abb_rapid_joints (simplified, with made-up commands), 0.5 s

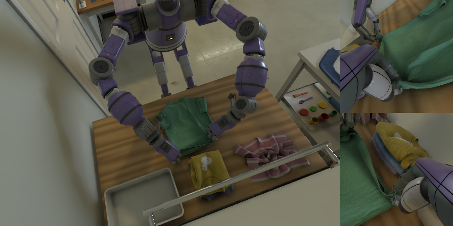R joints 124 36 -116 68 111 -28 -15, 677 -163 29, 4 3 -100, 79 61 5, 0, tips 16 49 121, 22 59 126, 3 54 124, -13 50 122. L joints 131 17 -138 59 -7 41 96, 625 52 23, 1 -5 -100, -19 98 -5, 0, tips 15 -44 122, 20 -59 125, 4 -55 124, -12 -53 122. Torso joints 330. Base. Camera 943 -155 872, -50 3 -86, 25 96 -11
T_ROB_R: MoveAbsJ [124.2,35.8,-116.4,68.4,111.5,-27.5,-15.0], v10, fine, tool0;
T_ROB_R: g_MoveTo 0.0;
T_ROB_R: Set_thumb [16.4,48.8,120.6];
T_ROB_R: Set_index [22.1,59.2,126.5];
T_ROB_R: Set_middle [2.9,53.6,124.3];
T_ROB_R: Set_ring [-12.7,50.0,122.0];
T_ROB_L: MoveAbsJ [130.9,17.1,-137.6,59.5,-6.9,40.5,96.3], v10, fine, tool0;
T_ROB_L: g_MoveTo 0.0;
T_ROB_L: Set_thumb [15.2,-44.1,122.2];
T_ROB_L: Set_index [19.7,-59.1,125.0];
T_ROB_L: Set_middle [4.1,-55.2,124.0];
T_ROB_L: Set_ring [-12.3,-52.5,121.6];
Set_torso [329.8];
Set_base [0.0,0.0,0.0];

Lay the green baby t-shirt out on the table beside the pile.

T_ROB_R: MoveAbsJ [124.0,36.2,-116.0,68.2,111.8,-27.8,-15.9], v10, fine, tool0;
T_ROB_R: Set_thumb [19.4,69.4,109.5];
T_ROB_R: Set_index [19.6,36.5,116.6];
T_ROB_R: Set_middle [4.4,46.2,120.3];
T_ROB_R: Set_ring [-12.7,49.9,122.0];
T_ROB_L: MoveAbsJ [130.3,20.3,-134.3,61.2,-12.6,39.9,100.3], v30, fine, tool0;
T_ROB_L: g_MoveTo 0.2;
T_ROB_L: Set_thumb [19.1,-69.7,108.6];
T_ROB_L: Set_index [19.7,-39.6,117.0];
T_ROB_L: Set_middle [4.6,-48.7,120.8];
T_ROB_L: Set_ring [-12.3,-53.2,121.6];
Set_base [0.1,0.0,0.0];
